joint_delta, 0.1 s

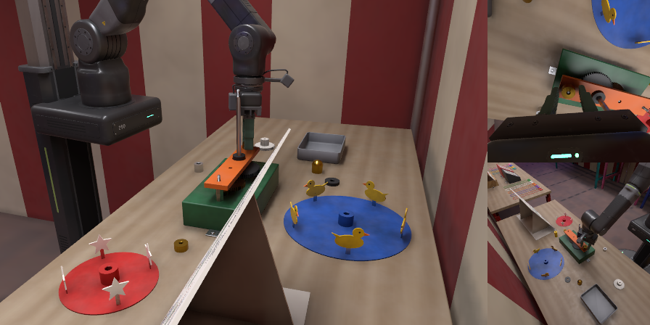R joints 2 51 86 -6 43 152, 577 -97 114, 1 -7 -100, 50 -86 6, 38. Torso joints 497. Base. Camera 959 -911 426, -40 83 -38, 90 43 -1

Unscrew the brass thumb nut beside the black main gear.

R498500502498495614500
